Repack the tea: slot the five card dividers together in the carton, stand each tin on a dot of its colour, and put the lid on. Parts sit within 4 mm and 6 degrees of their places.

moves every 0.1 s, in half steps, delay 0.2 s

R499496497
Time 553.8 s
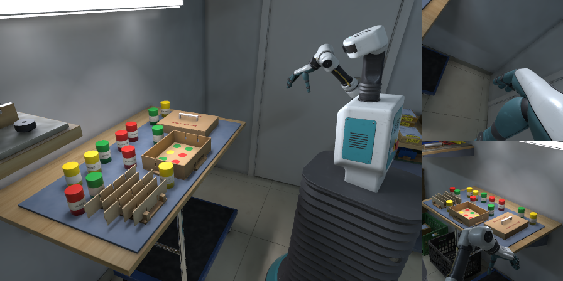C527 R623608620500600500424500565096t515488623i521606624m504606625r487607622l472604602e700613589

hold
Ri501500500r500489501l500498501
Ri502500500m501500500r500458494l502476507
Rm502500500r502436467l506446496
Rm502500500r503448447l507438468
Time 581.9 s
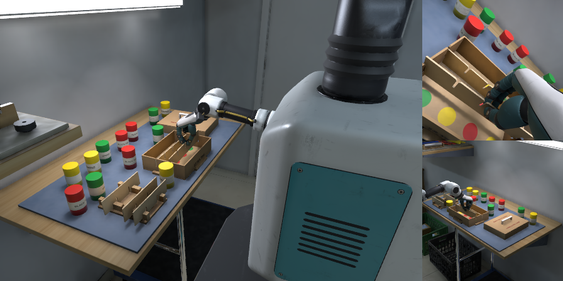C527 R481627497496600508405494531000t515539624i524554625m507552625r490542556l478542551e569584437

R502518501495500502500
R503520504489500504500
R501518503
R500512500
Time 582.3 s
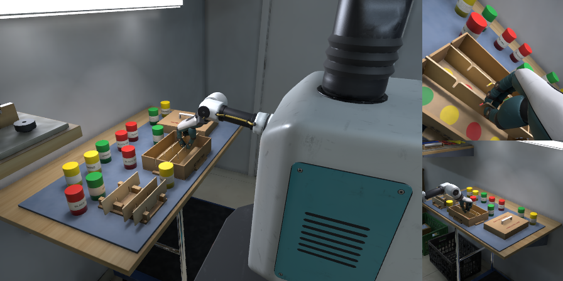C527 R481630496495600506405494531000t515539624i524554625m507552625r490542556l478542551e569585436

R501504498
hold
hold
hold
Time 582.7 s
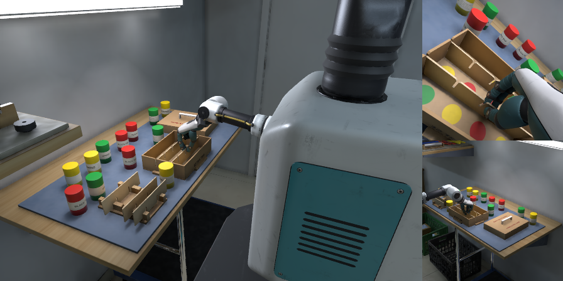C527 R481634497494600503405494532000t515539624i524554625m507552625r490542556l478542551e567586436

R499498497t500509497i499496499m499495498
R499500497t500503499i500499499m500498499
Rt500499500i500501500m500501500
R501498498t500497500i500503500m500503500
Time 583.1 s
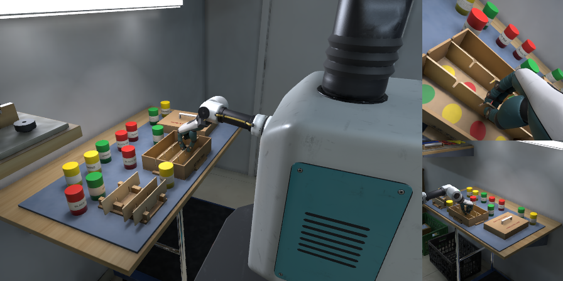C527 R481634497494600503405494532000t515539624i524554625m506552625r490542556l478542551e567586436

R499496497t500495500i500505500m500505500
R499490497t500489500i500511500m500514500r500500503l501498502
R499468497t500492500i500509500m500511500r500499504l500499503
R499448493m500507500r500498508l501498506
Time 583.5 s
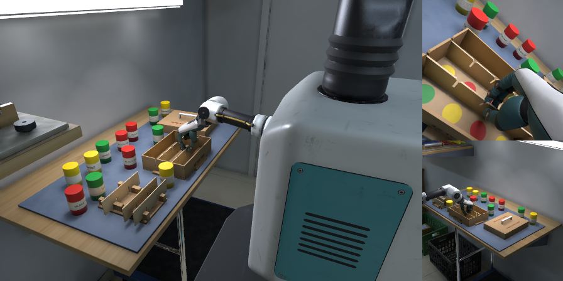C527 R481634497494600503405494532004t515536624i524556625m506555625r490542556l478542551e567586436

R484436474l500499503
R467438450l501498503
R449452427498502499500r500500502l501499503
R441472414499504497500r500500502
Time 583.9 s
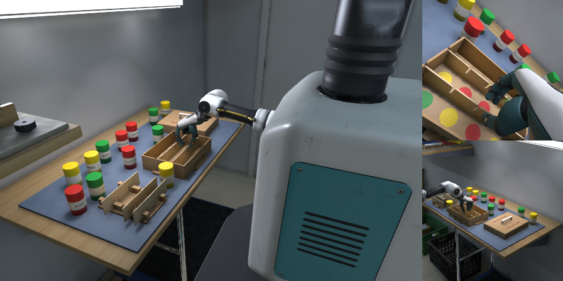C527 R480626495494600503405494532022t515529624i524565625m506566625r490540563l479540556e569583438

R436490409499504497500l500500502
R437500407499502497500
R437506407497502496500
R437508407
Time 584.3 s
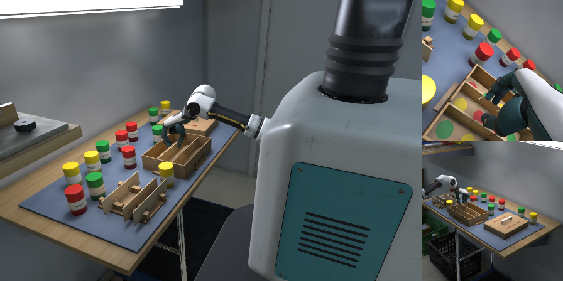C527 R469620480495600503406495534022t515528624i524565625m506566625r490540566l479539559e562591433

R437508407499504497500
R437506407
R438506406499502497500
R439508408499502497500
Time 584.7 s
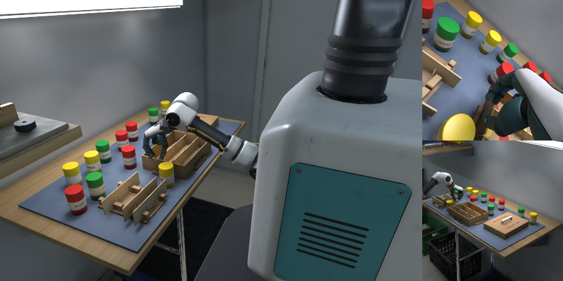C527 R456622462497600501407497536022t515528624i524565625m506566625r490540566l479539559e545606418

R439508408499504497500
R440508411
R450504423499502497500
R461504440
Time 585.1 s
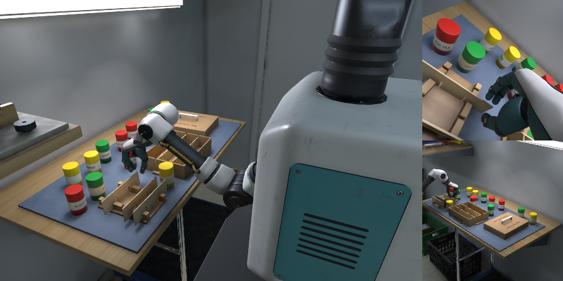C527 R443624443499600501407499538022t515528624i524565625m506566625r490540566l479539559e526612397

R480500465
hold
hold
hold
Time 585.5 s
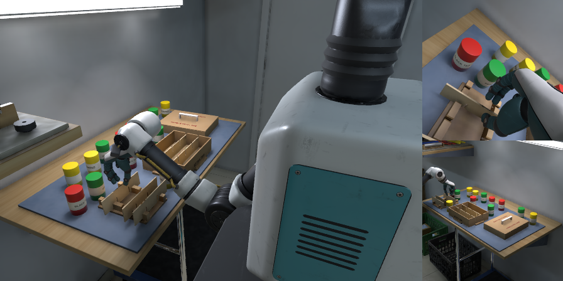C527 R435625431500600500408500539022t515528624i524565625m506566625r490540566l479539559e516612384

hold
R499512497t500504500i500496500m500495500
R499524497
R499530497500502500500t500504500i500496500m500495500
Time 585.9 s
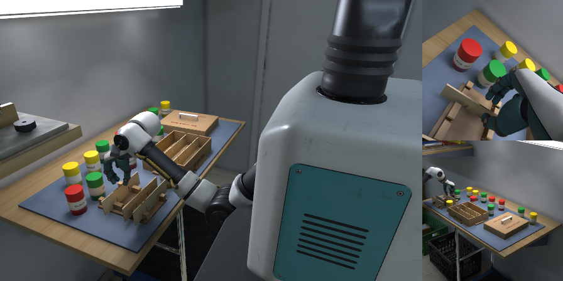C527 R435625431500600500408500539022t515528624i524565625m506566625r490540566l479539559e516612384

R501526498t500504500i500496500m500495500
Ri500496500m500495500
R501504498t500503500i500496500m500495500
Rt500504500i500495500m500495500
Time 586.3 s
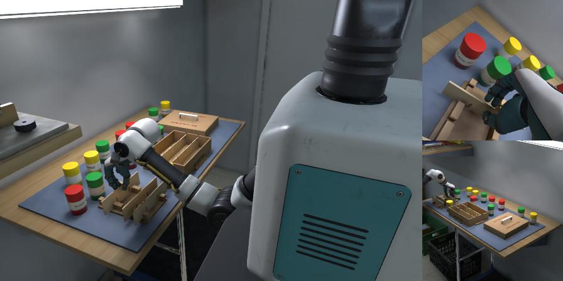C527 R434631431500600500408500539012t515533624i524561625m507560625r490540566l479539559e518613383

Ri500496500m500495500
Rt499504500i500495500m500496500
Rt499502500i500495500m500499500
Rt500505498i499499499m499497498r500500499
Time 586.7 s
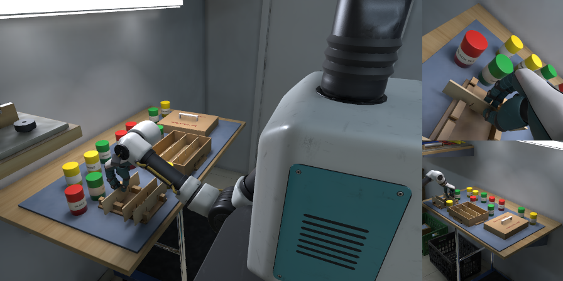C527 R434632431500600500408500539003t516537624i524555625m507553626r490540566l479539559e518613383

Rt501510496i499497498m499495497r500500497l500501498
Rt502514495i498496497m499493496l501500497
Rr500500497l501501497
R502496496i499495498m500493496r500500497l501501497
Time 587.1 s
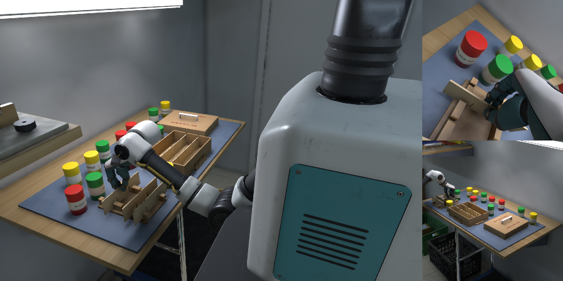C527 R434632431500600500408500539000t515538624i523553625m506552625r490540565l479539559e518613383

R502484496
R502460496r500500497l500500498
R502432501t501512496r500500497l500500498
R504412505500504500500
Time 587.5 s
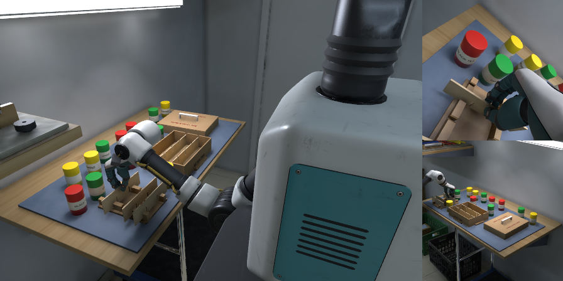C527 R435631431500600500408500539000t515539624i523553625m507552625r491540561l479540555e518613383

R512420520500514500500r499501497l500501498
R526454542502526501500
R535486558502534501500
R539498565502538501500r500501499l500501499
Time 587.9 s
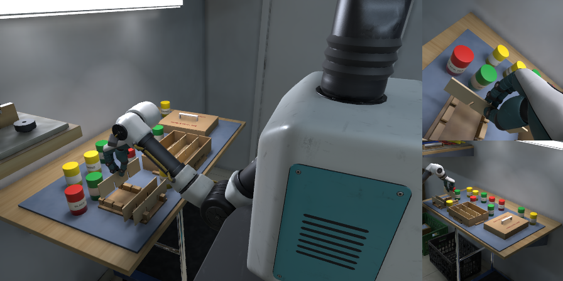C527 R435616433500600500410500543000t516539624i523553625m507552625r490540558l479540553e513610386

R539498565503538499500
R536498561503538499500
R536496561502538501500r500502499
R536496561502538501500
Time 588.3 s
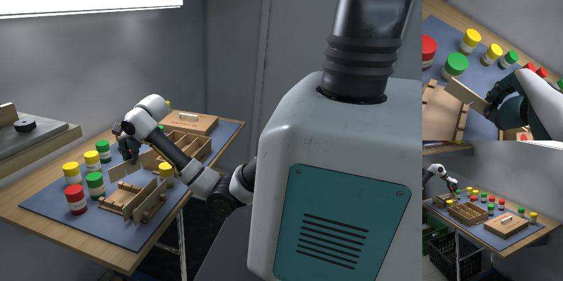C527 R443615446499600501423499564000t516539624i523553625m507552625r490541557l478542551e518610393

R537496564503538499500
R537496564503538499500
R537496564502538501500
R538496562502536501500
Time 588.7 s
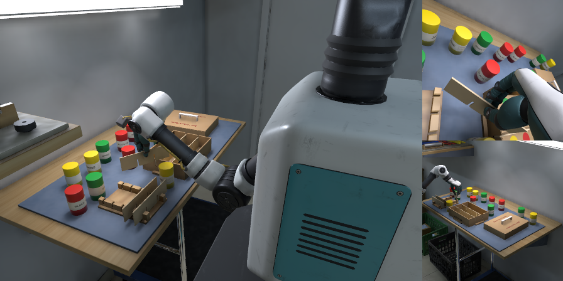C527 R450615459500600502443498582000t516539624i523553625m507552625r490543556l478542551e522609401

R538496562502538501500
R538496562503538499500
R538496562503538499500
R536494561502538501500
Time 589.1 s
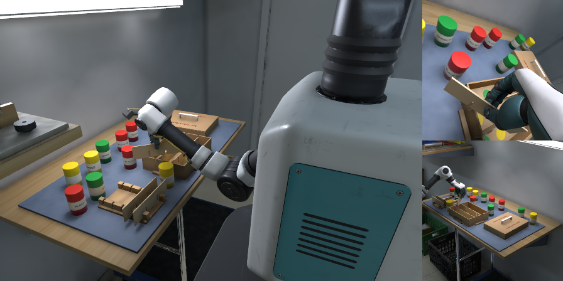C527 R458615473500600503467497594000t516539624i523553625m507552625r490543556l478542551e525606409

R537494564502538501500
R537496564503536499500
R538496562503536499500
R536496561502538501500
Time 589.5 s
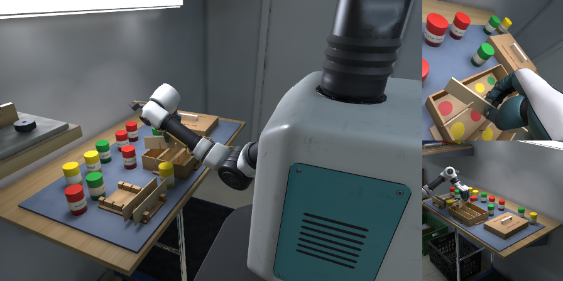C527 R465615486500600503493497600000t516539624i523553625m507552625r490543556l478542551e525601415

R536494561502538501500
R538496562503538499500
R535496556503534499500
R527496545502528501500
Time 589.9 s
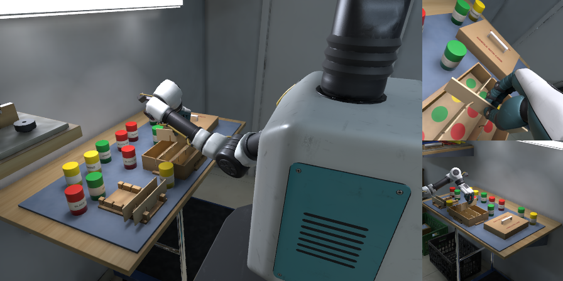C527 R473615500501600504520496598000t516539624i523553625m507552625r490543556l478542551e523595421

R519494530502518501500
hold
hold
hold
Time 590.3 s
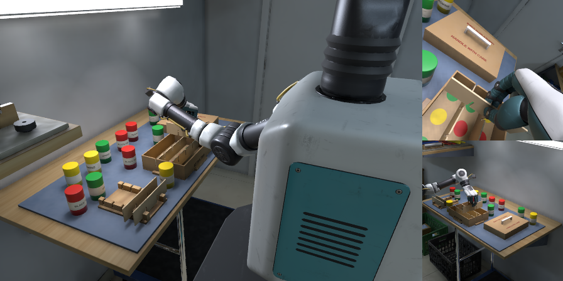C527 R478615510502600504539495592000t516539624i523553625m507552625r490543556l478542551e520589426

R502496496500500500500
R501498498i499496499
R498504499498496495500
R496510500496490489500
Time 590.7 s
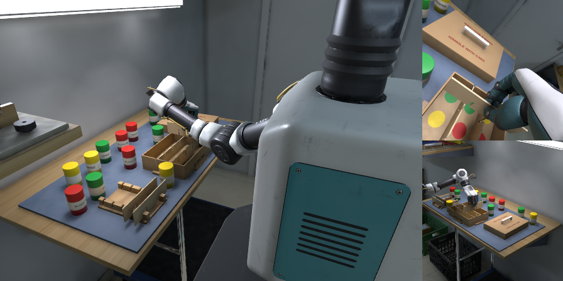C527 R479615510502600505539495592000t516539624i523553625m507552625r490543556l478542551e520589426

R496512498498490490500
R499512497
R501510498
R498508499
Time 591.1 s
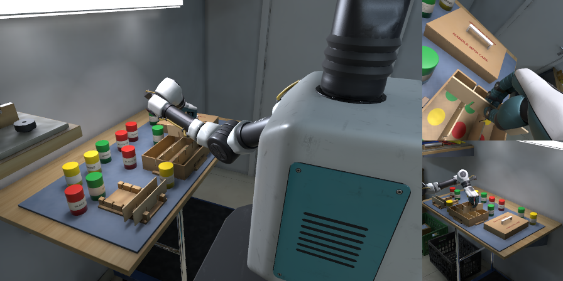C527 R478617511507600503535495594000t516539624i524554625m507552625r490543556l478542551e518588425

R499510497
R502512496501500503500
R507516495503500508500
R510518494505500512500
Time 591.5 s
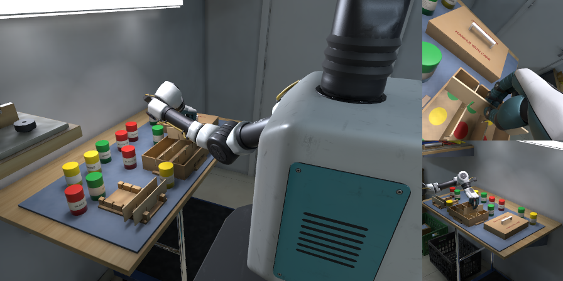C527 R478620511507600503534494594000t516539624i524554625m507552625r490543556l478542551e518588425

R507528495
R505538496
R499540497
R499536497
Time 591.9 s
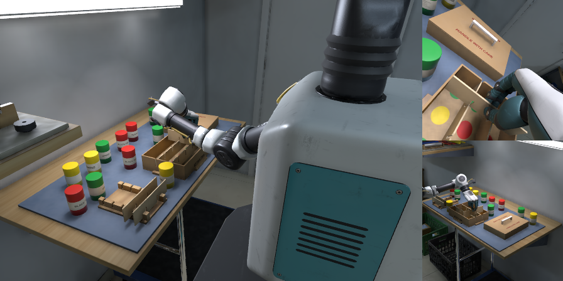C527 R479625510502600506535494594000t516539624i523554625m507552625r490543556l478542551e522592424

R500528496
R502526496
hold
R502506496
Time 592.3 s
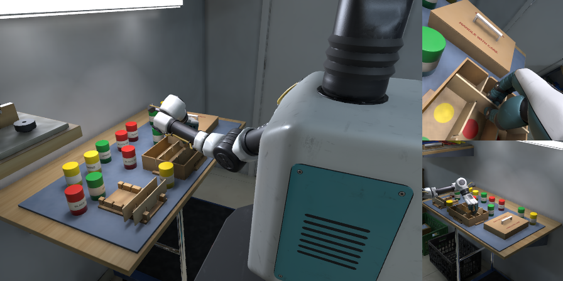C527 R478631510502600506535494594000t515539624i523553625m507552624r490543556l478542551e522593423

hold
hold
hold
hold
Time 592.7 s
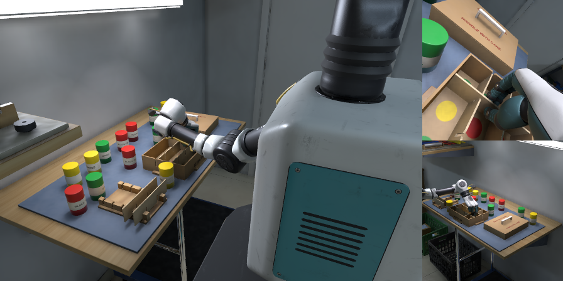C527 R479634510502600506535494594000t516539624i523554625m507552624r490543556l478542551e522594422

R501498498t500509497i499496498m499495498
R502500496t500503499i500499499m500498499
R502498496t500499500i500501500m500501500
Rt500497500i500503500m500503500
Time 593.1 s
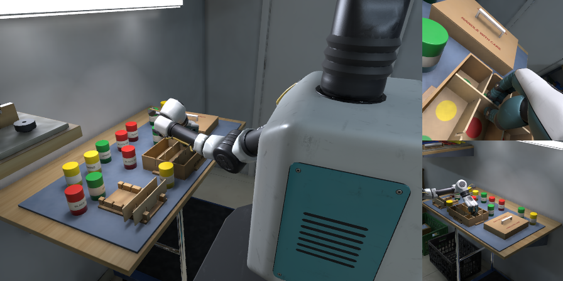C527 R479634510502600506535494594000t516539624i523554625m507552625r490543556l478542551e522594422

R501494498t500495500i500505500m500505500
Rt500488500i500512500m500514500r500498504l501498502
R502492496t500491500i500510500m500512500l501498506
R502488496m499508500r500498507l500499504
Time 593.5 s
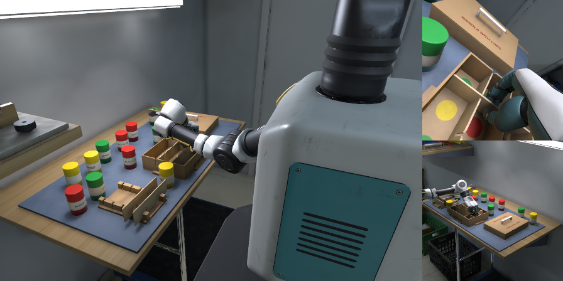C527 R479634510502600506535494594007t516535624i524558625m507556625r490543556l478542551e522594422

R502474496r500500504l500499503
R501460498r500500504l500500502
R501448498
R502442496r500500502l500500502
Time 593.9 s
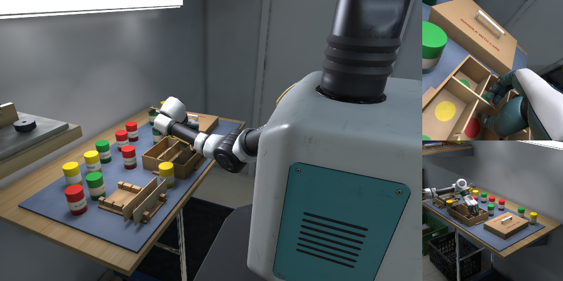C527 R479632510502600506535494594024t516528624i524566625m506567625r490541563l479539556e522594423

R502448496r500500502l500500502
R502458496
R501476498r500499501
hold
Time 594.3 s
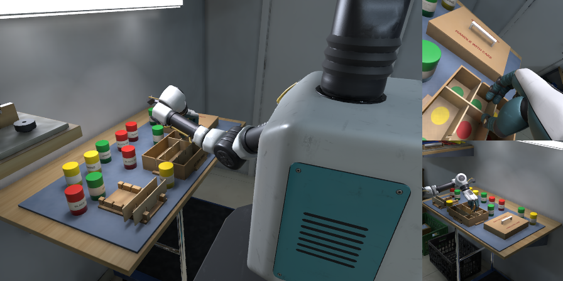C527 R479622510502600506535494594024t516527624i524566625m506567625r490541565l478539559e522592424

hold
hold
R497496479500492500500t500501500
R491496460500482500500t500506499i500497499m500498499r500500499l501500499
R485496441498472499500t500501500i500499500m500499500r499500500l501499501
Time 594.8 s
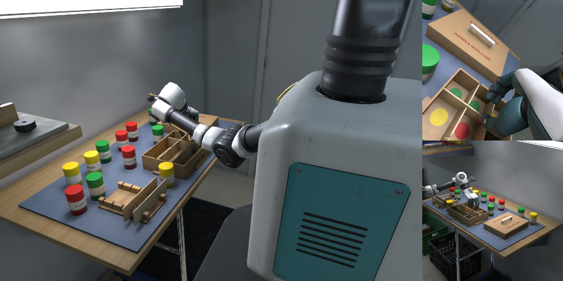C527 R479620510502600506535494594024t516527624i524566625m506567625r490540566l478540559e522591425

R480494429497466501500t500505499i500497500m500497500r500500499l500500499
R479494422497464501500t499497501i500502501m500502501r500500501l500500501
R479496422498462499500t500503500i500499500m500499500r500501500l500500499
R476496423498462499500t499497501i500501500m500501500r500500501l500500501
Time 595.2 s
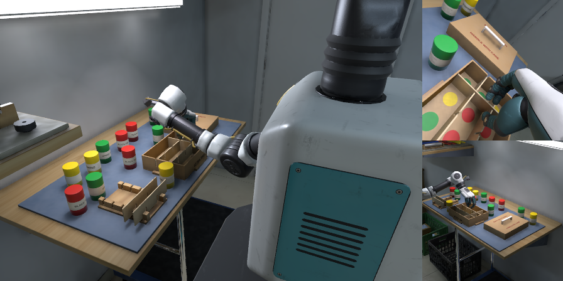C527 R475620500501600505518495598020t516530623i524565625m506565625r490540566l479539559e528598421

R475496420498460499500
R477496421497462501500
R477496421497462501500t500499500
R477496421498460499500
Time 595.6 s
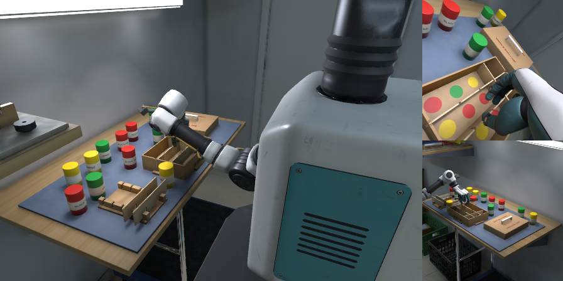C527 R471620485500600505491495599021t515529624i524565625m506565625r490540566l478539559e533605415

R477496421498460499500
R477496421498462499500
R476496423497462501500
R476498423497460501500
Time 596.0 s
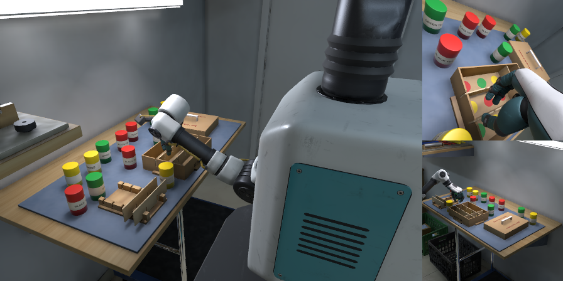C527 R466620469500600504464496593022t515528624i524565625m506566625r490540566l478539560e535610408

R477500421498460499500
R477502421498462499500
R477506421498462499500
R478510424498462499500
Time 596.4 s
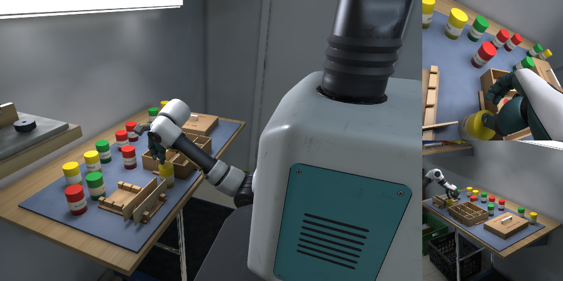C527 R461620454499600502440498580022t515528624i524565625m506566625r490540566l478539560e535614399

R478512424498462499500
R476512423496462500500
R477512426496462500500
R481510436498468499500
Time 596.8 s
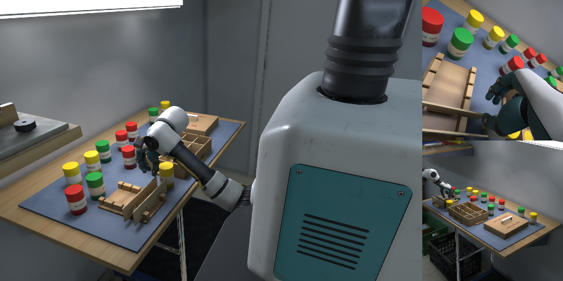C527 R456622438500600501421499561022t515528624i524565625m506566625r490540566l478539560e532617388

R485508450500474500500
R492504471500486500500
R497500487
hold
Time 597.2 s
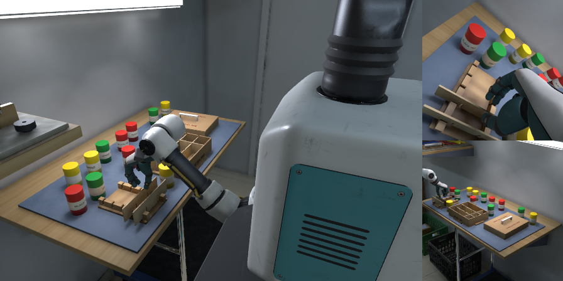C527 R452625425500600500409500541022t515528624i524565625m506566625r490540566l478539560e530618379

hold
R500510500t500505500i500496500m500496500
R500524500
R501532498i500496500m500496500
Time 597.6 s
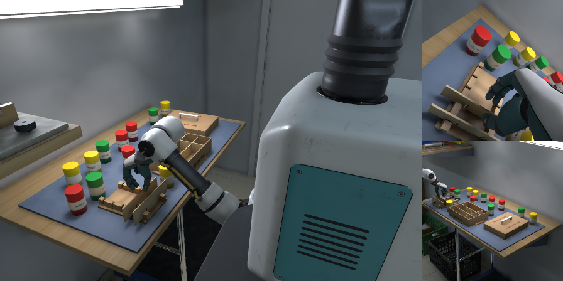C527 R452625424500600500408500539022t515528624i524565625m506566625r490540566l478539560e529618378

R501526498t500504500i500496500m500496500
R501514498t500504500i500496500m500496500
Ri500496500m500496500
Rt500504500i500495500m500496500
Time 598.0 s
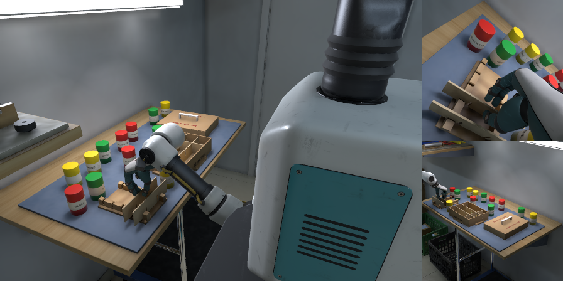C527 R452631424500600500408500539012t515534624i524561625m506561625r490540566l478539560e532619377

Rt500504500i500495500m500496500
Rt500504500i500495500m500496500
Rt500504500i500495500m500496500
Rt500501500i500499500m500498500
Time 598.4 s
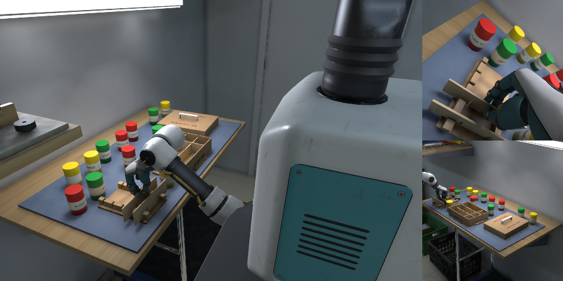C527 R452632424500600500408500539002t515538624i524555625m506556625r490540566l478539560e533619377

Rt500506498i499497499m500499499r500500499l501500499
Rt501512495i498495497m500497497r500500497l501500497
Rt502516494i498493497m500495497
Rt502514495r500500497
